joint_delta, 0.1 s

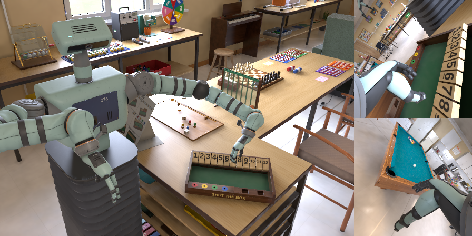R joints 94 75 -71 129 101 -95 107, 433 -173 382, 0 0 -100, 100 0 0, 81, tips 13 -10 103, 20 89 104, 5 90 105. L joints 29 73 -38 57 -88 97 42, 395 517 115, 2 1 -100, -10 100 0, 44, tips 13 -11 105, 20 -67 105, 5 -67 105. Torso joints 333. Base. Camera 1027 -455 973, -64 59 -50, 67 74 1

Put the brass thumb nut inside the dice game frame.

Rt500500500i500500500m500500500 L531530397437447650199499t500500500i501500500m500500500 B500500500
